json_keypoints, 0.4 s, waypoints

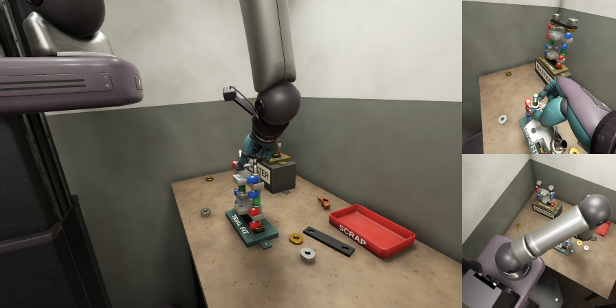R 378 -23 171, -35 37 -86, 72 69 0, 7, tips 17 31 124, 16 63 125, 7 45 63, -10 43 56, -22 42 51. Base. Camera 165 -512 372, 33 89 -30, 93 -36 -6
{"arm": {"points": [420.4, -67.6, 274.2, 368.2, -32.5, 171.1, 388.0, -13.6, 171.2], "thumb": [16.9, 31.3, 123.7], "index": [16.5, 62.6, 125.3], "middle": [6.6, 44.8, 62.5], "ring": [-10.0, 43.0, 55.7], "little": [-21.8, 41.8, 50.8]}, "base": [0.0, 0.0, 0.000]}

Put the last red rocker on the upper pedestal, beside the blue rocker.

{"arm": {"points": [420.4, -67.6, 274.2, 365.3, -35.2, 171.1, 390.7, -10.9, 171.2], "thumb": [16.3, 24.2, 124.0], "index": [16.4, 69.6, 125.3], "middle": [6.6, 44.3, 64.0], "ring": [-10.0, 42.6, 56.7], "little": [-21.4, 41.8, 50.7]}}
